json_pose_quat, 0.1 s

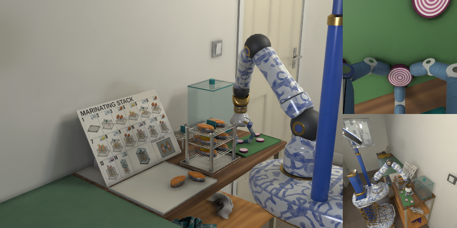R 460 -219 7, -1 0 -100, 87 50 -1, 35, tips 0 -26 132, 22 13 132, -22 13 132. Base. Camera -463 1278 704, 63 -71 -30, -75 -66 -1
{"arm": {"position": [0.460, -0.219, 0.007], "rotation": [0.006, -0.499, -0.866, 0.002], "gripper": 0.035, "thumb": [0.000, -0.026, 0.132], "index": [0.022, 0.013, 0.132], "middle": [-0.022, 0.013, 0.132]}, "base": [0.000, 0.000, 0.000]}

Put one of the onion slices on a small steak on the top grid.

{"arm": {"position": [0.459, -0.219, 0.006], "rotation": [0.007, -0.499, -0.866, 0.002], "gripper": 0.019, "thumb": [0.000, -0.023, 0.131], "index": [0.018, 0.010, 0.131], "middle": [-0.018, 0.011, 0.131]}}
